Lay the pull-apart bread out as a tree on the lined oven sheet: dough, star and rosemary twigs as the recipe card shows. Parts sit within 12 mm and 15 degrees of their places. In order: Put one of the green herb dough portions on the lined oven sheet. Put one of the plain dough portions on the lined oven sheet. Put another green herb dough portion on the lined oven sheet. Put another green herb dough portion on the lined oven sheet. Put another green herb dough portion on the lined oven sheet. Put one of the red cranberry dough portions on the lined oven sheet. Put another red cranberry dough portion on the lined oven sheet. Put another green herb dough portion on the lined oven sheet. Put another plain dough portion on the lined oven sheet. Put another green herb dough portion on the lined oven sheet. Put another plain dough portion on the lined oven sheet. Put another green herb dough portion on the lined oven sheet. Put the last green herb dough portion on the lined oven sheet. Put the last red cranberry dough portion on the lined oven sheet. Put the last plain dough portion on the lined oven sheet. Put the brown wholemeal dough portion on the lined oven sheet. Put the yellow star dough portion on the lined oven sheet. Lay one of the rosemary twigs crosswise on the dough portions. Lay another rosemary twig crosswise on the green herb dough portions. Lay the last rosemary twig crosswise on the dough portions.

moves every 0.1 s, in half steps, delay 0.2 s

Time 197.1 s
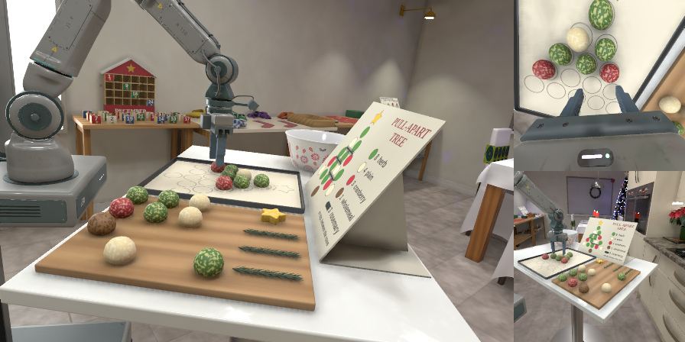C517 R477557454500600500535500406060e405450465

R509500386500498500500
R511500385
R511500387e537518467
R511500387498500501500
R510500388498498501500
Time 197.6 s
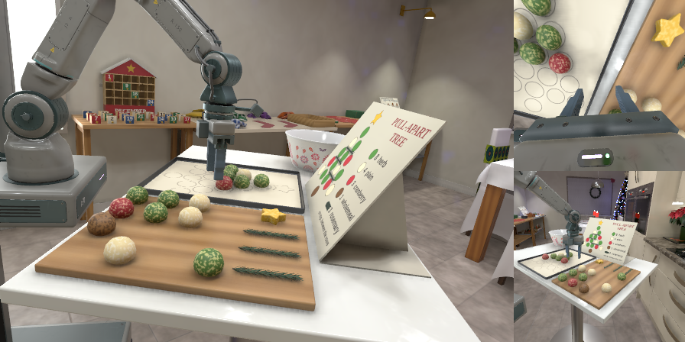C517 R479557425500600501536501407060e411452455

R509502386
R509500386
R509500386
R510500388
R511502385
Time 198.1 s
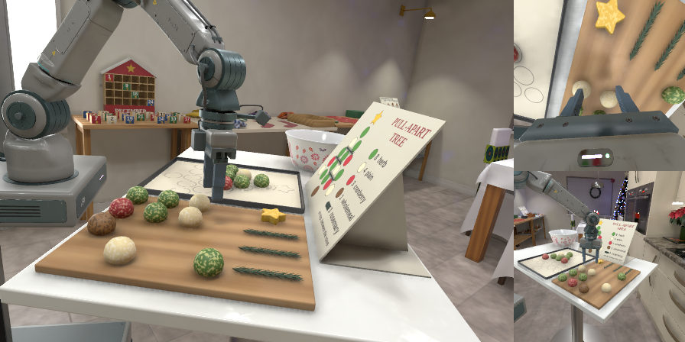C517 R482557396500600500537500407060e420458444

R511502387500498500500
R510502390e533546439
R509502397
R508506412
R505512432
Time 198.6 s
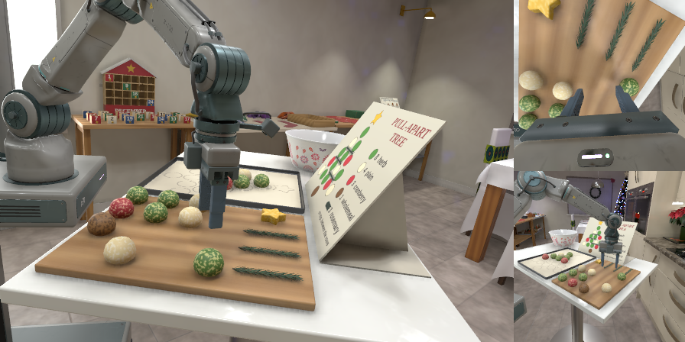C517 R484557368500600501537501407060e429468428

R504518460
R502520482
R500514494
hold
R500500500
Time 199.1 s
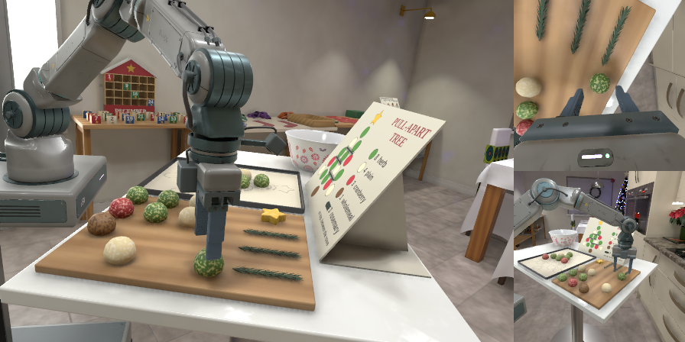C517 R485560353500600500537501407060e433476418

hold
hold
R500510500
R501522502
R501532502
R500532500
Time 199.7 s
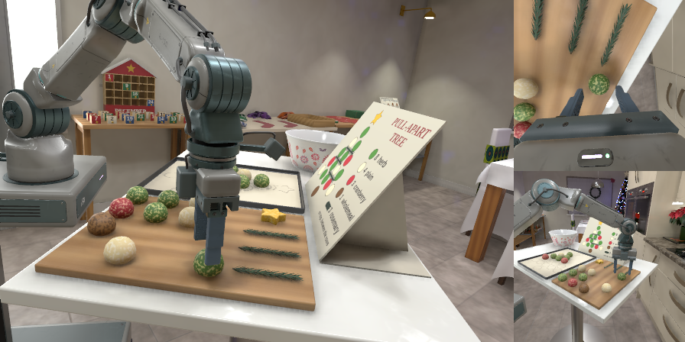C517 R485563352500600500537500407060e433476418

R498526501
R500520500
hold
hold
hold
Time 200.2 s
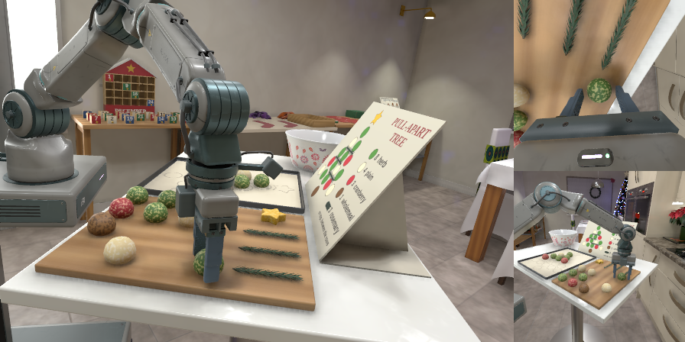C517 R485569353500600500537500407060e435479417

R500500500500500500480
hold
hold
hold
hold
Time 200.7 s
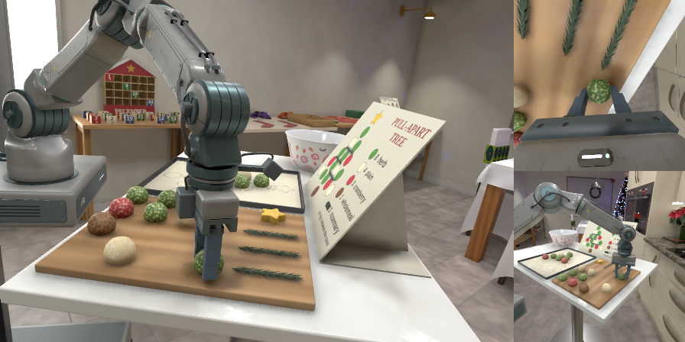C517 R485569352500600500537500407043e435479417

hold
R498482501
R498464507
R497446533
R494444564
R491458595
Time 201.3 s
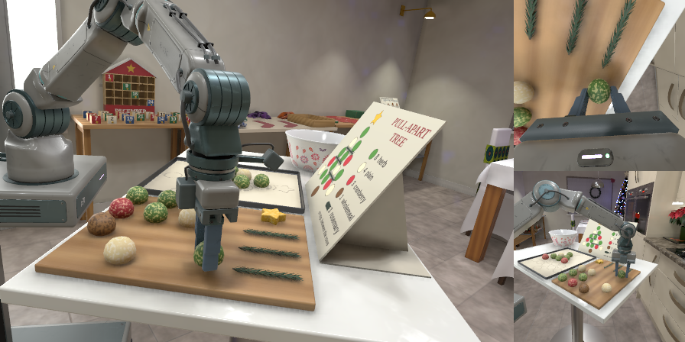C517 R485565353500600500537500407041e434477418

R488480611500502500500e473448576
R488496617e474454578
R488500617
R487500616
R487500616500502500500
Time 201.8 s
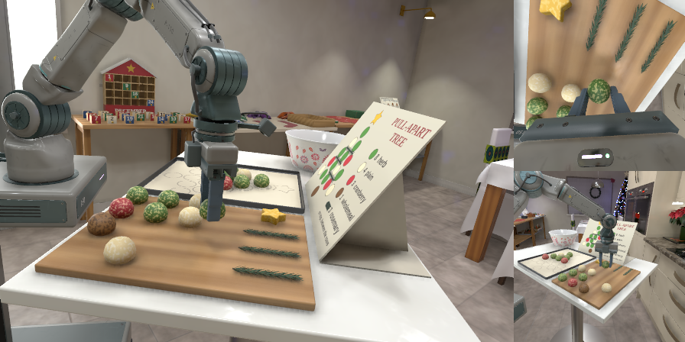C517 R483558379500600500537500407041e427464434

R488498617
R488498617
R488498617500502500500
R488500617
R488500617
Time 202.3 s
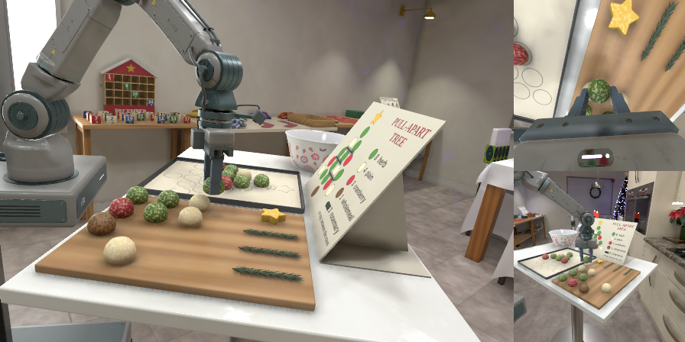C517 R480558408500600500536500407041e417455449

R488500617503502501500
R488500617
R488498617500502500500e471490543
R488498617500502500500
R488498617
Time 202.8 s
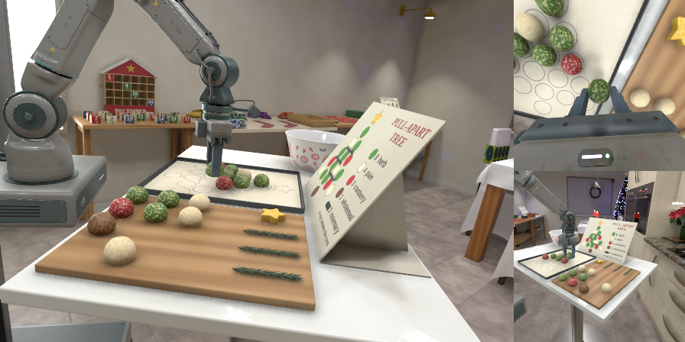C517 R477558438500600500534500406041e408451459

R489502613
R489504609
R490512593
R492518571
R496524542
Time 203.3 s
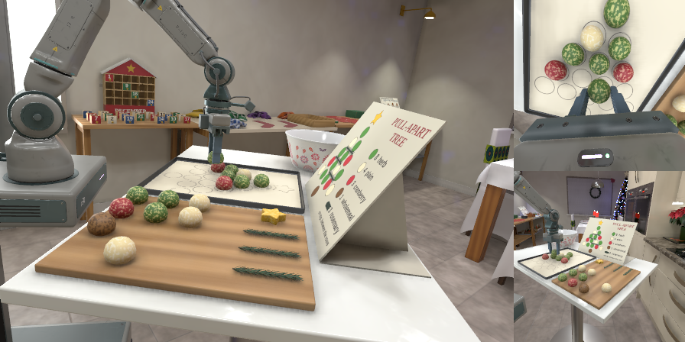C517 R474559467500600500533500406041e403449468

R499524520
R500516504500502500500
hold
R500500500
hold
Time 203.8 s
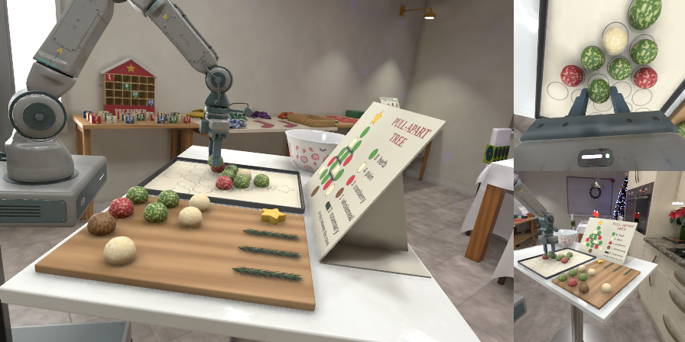C517 R473563475500600500532500405041e404451473

hold
R500512500
R500526500
R502536499
R500534500
R500526500
R499518498500500500508
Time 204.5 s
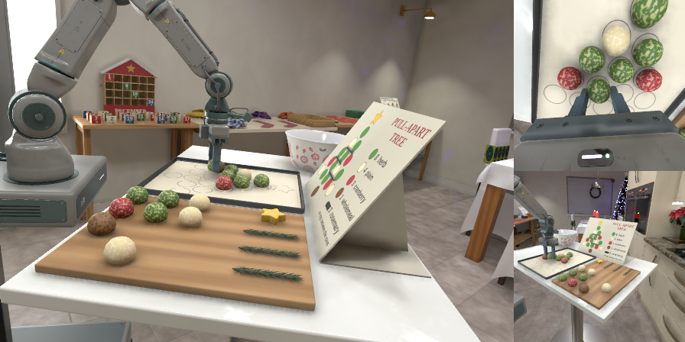C517 R474568475500600500532500405041e407452474

R499508498
hold
R500500500
hold
hold
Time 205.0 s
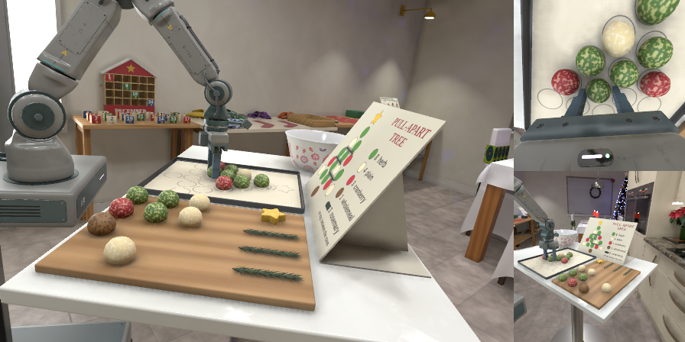C517 R473572475500600500532500405049e409454475

R500482500
R499462498
R501438487
R501426468500498500511
R499442434500496500500
R499470404500494500500e487488466
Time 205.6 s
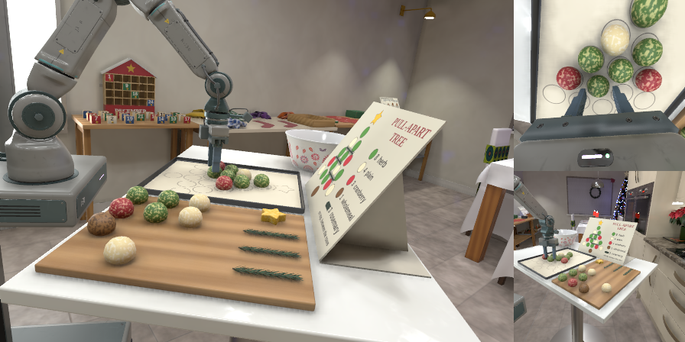C517 R473565474500600500532500405049e405452473

R499492387500494500500e503496469
R501498387500492500500
R501500387500492500500
R500502385500492500500
R501502387500492500500
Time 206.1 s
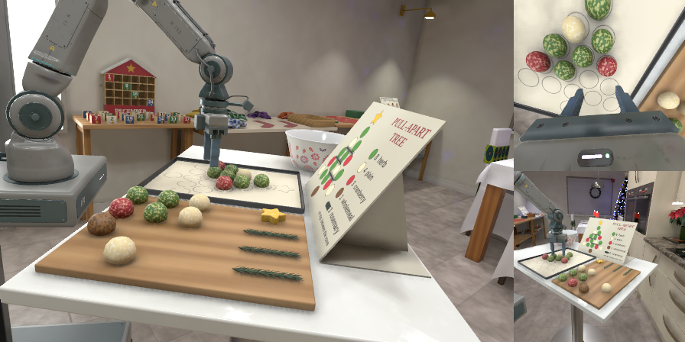C517 R473557451500600500537500407060e402448464

R499500387500492500500
R500500391498494501500
R500502396498494501500
R500506413
R500510432500498500500
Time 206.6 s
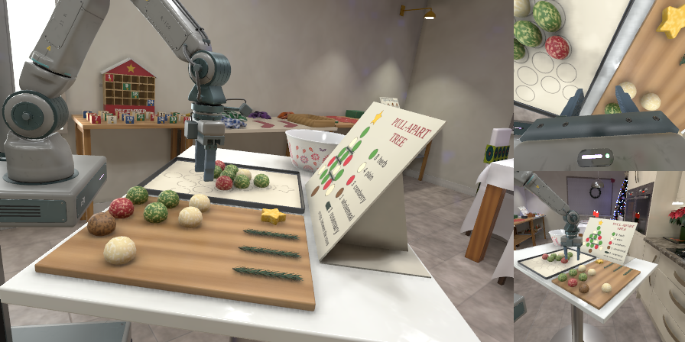C517 R473557423500600500543500410060e407450454

R500518460
R501520480
R500514496
R500506500
hold
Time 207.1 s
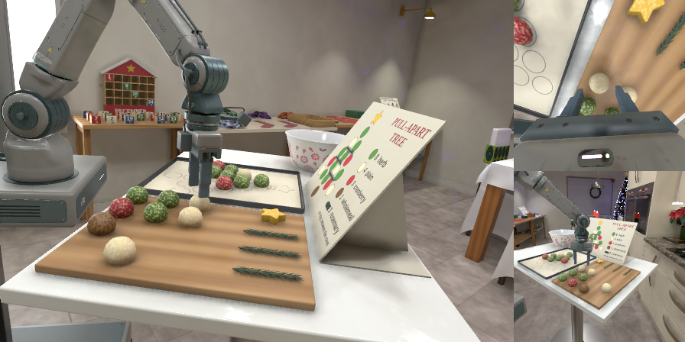C517 R473561408500600500545500411060e413453449

hold
hold
R498510501
R498522501
R498532501e518512504
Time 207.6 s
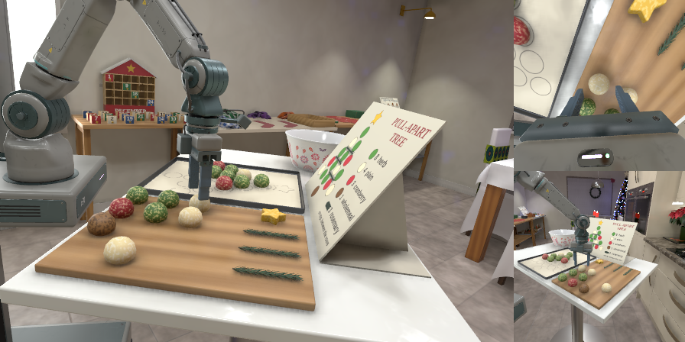C517 R473562408500600500545500411060e414453449

R500532500
R498526501
R498518501
R500510500
hold
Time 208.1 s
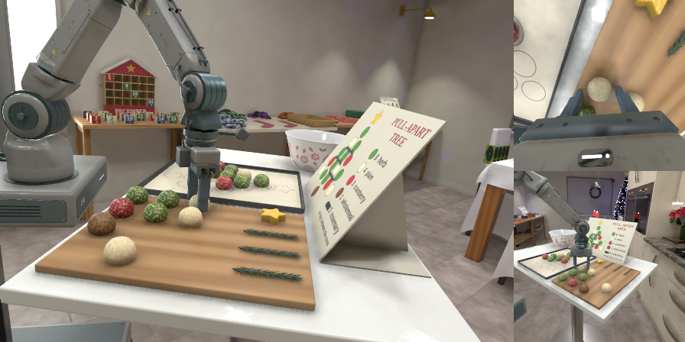C517 R473569408500600500545500411060e417455449

R500500500
R498500501500498500480
hold
R500502500500500500500
hold
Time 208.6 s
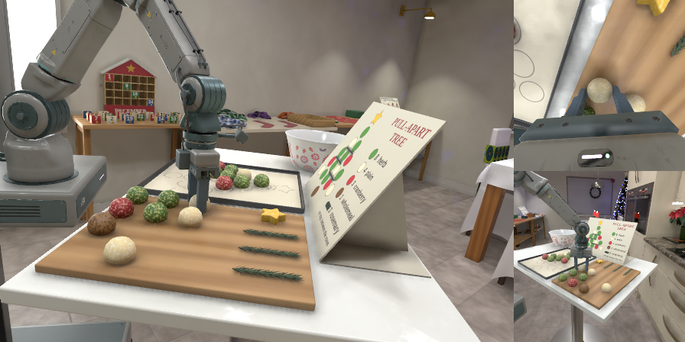C517 R473569408500600500546500411044e418456449

hold
hold
R500482500
R500462504
R499442532
R496442565500502500500
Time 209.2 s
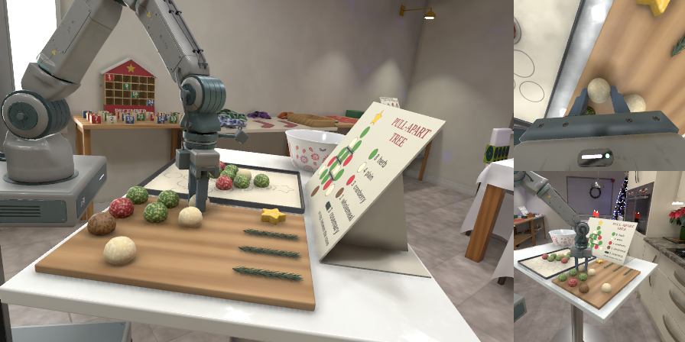C517 R473569408500600500545500411040e417455449

R494460598500504500500
R493482614500506500500
R493496620500506500500
R493500620500506500500
R491500619500508500500
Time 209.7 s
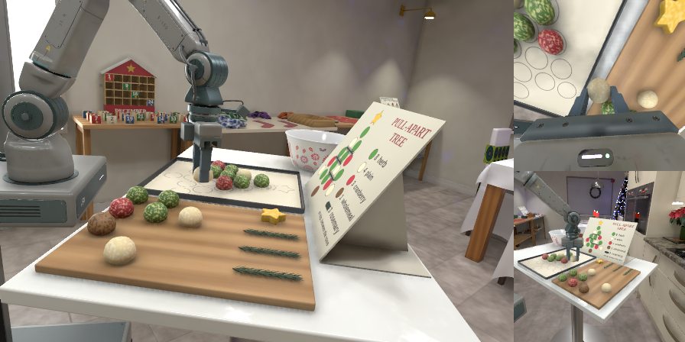C517 R472558425500600500543500410040e406449455

R492502612
R493510596502504499500
R496520576
R498524546501502502500
R498524522
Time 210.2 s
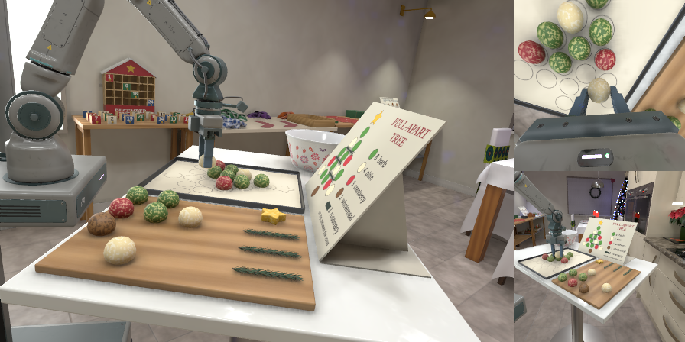C517 R470559454500600500539499408040e400447463

R500516506
hold
hold
hold
R498512501e505504509
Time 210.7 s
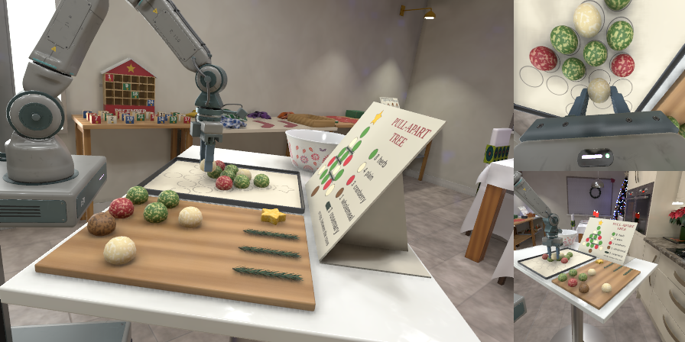C517 R470563460500600500538500407040e402449466

R498526501e513508512
R498534501e519510512
R500534500
R500526500
R500518500500500500508
R499508498
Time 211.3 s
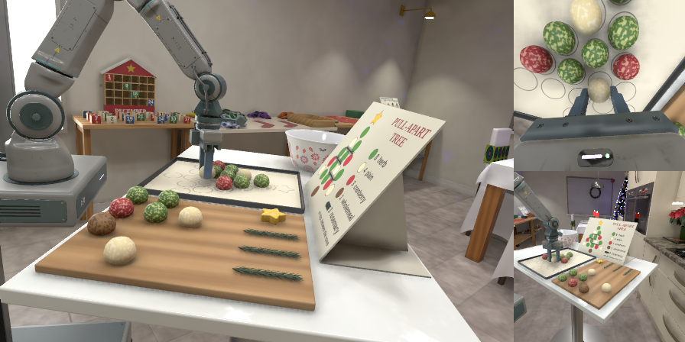C517 R469569460500600500538500407040e406451468

R499504498
hold
hold
hold
R500482500
R499460498
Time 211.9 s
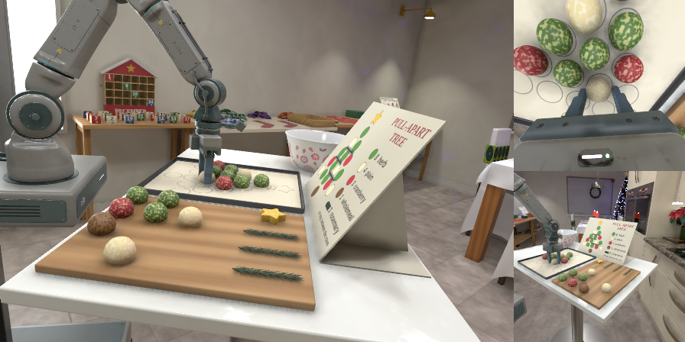C517 R469572460500600500538500407048e408452469

R498436484
R492426462500500500512
R486444428
R478472401
R475494388
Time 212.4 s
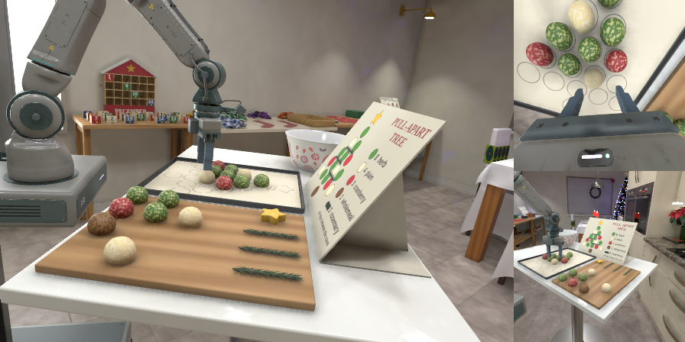C517 R469559455500600500538500407060e401448465

R477498385
R475500386
R475500386
R475500386
R477500385
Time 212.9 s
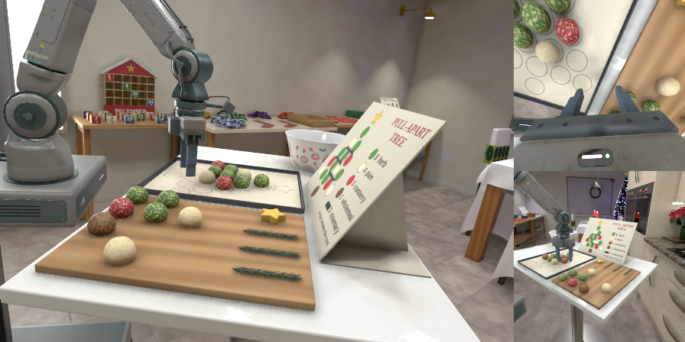C517 R462557427500600500538500407060e398446455

R476502389e523510475
R478502395
R482506411
R484512427
R490518455
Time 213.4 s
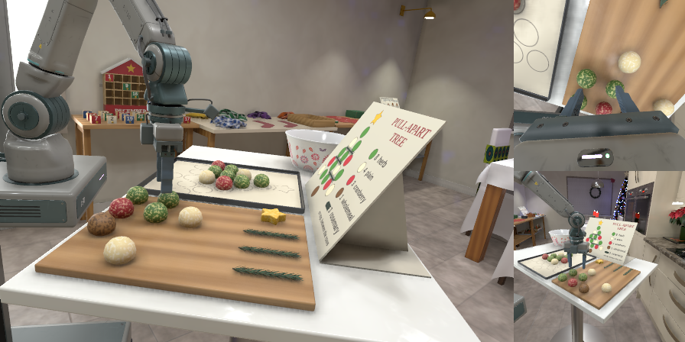C517 R456557400500600500538500407060e402448448

R495520481
R499514496
hold
R500502500
hold
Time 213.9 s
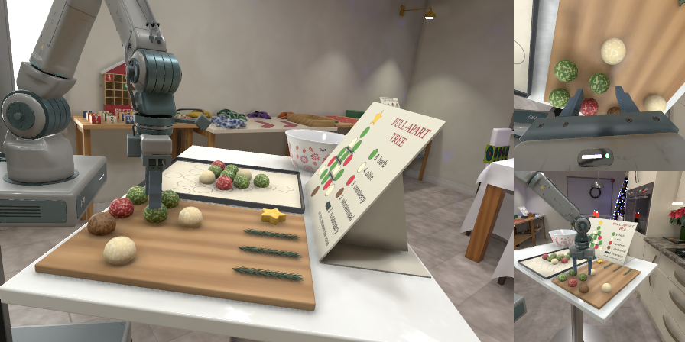C517 R454561391500600500538500407060e407450443

hold
R500510500
R502522499
R502532499
R502534499
R500528500
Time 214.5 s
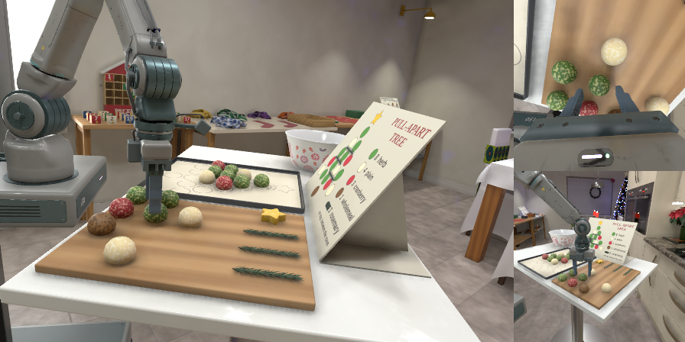C517 R454564391500600500538500407060e408451443

R500518500
R500510500
hold
R500500500
R500498500500500500480
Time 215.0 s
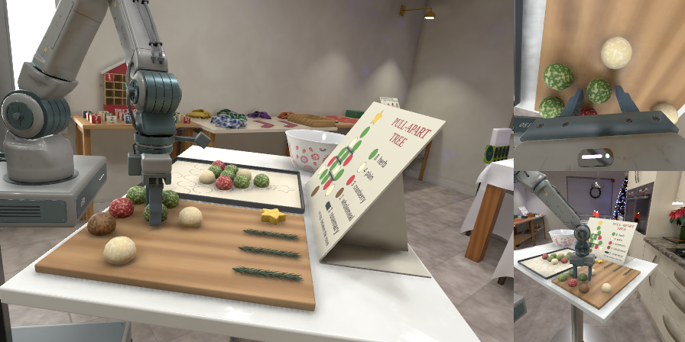C517 R455570391500600500538500407060e412453442

R500500500
hold
hold
hold
hold
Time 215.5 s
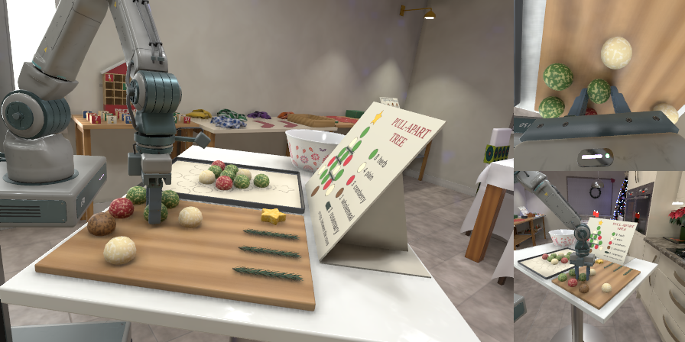C517 R455570391500600500538500407041e412453442

R500484500
R501466504
R507448525
R512442551
R521456580
R523478596
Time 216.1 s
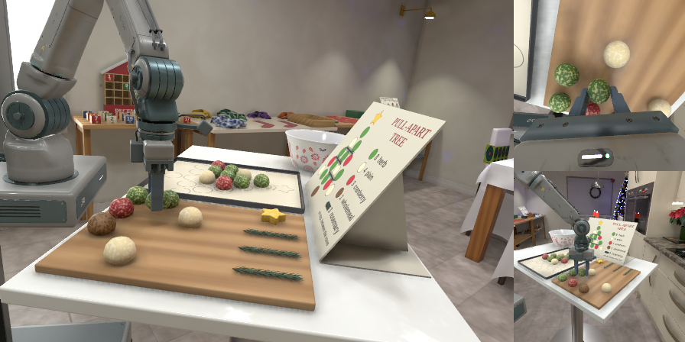C517 R455562394500600500537500407041e408451444

R528496605
R527500607502498499500
R527500607
R527500607e494498536
R527502603
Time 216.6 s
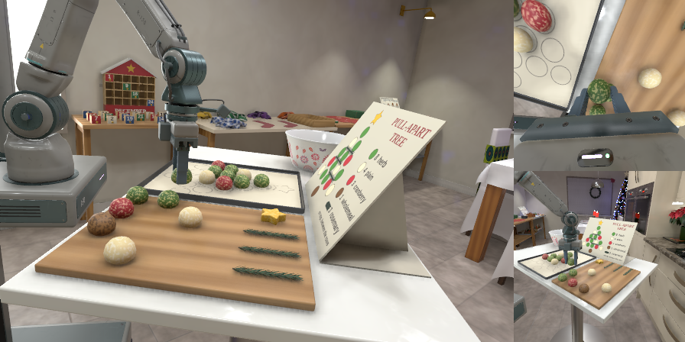C517 R462558419500600500538500408041e401447452

R525504597500498500500
R520512578
R514520561
R509524535
R504522516
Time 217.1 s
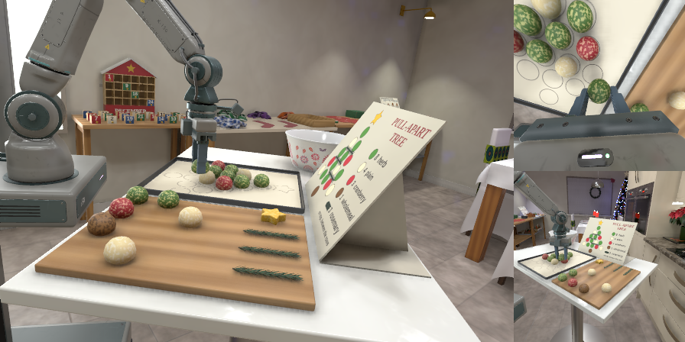C517 R468560442500600500539500408041e400447460

R501514502
R500506500
hold
hold
hold
R500512500
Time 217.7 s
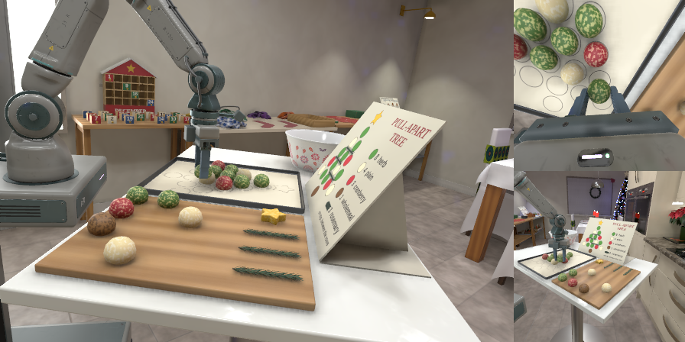C517 R469564446500600500539500408041e403449462

R500526500
R500534500
R500532500
R500526500
R500518500500500500508
R500510500
